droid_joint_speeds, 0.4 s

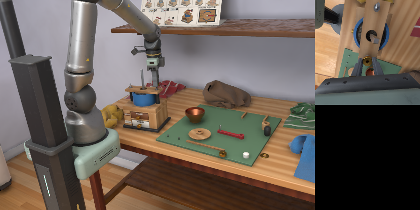R joints 78 10 66 125 -12 52 -118, 394 -106 217, 0 0 -100, 92 39 0, 27. Torso joints 511. Base. Camera -669 -827 649, 76 52 -39, 53 -84 -8

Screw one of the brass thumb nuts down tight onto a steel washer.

[-0.06, 0.06, -0.04, 0.03, -0.07, -0.05, 0.07, 1.00, 0.000, 0.000, 0.000, 0.000]
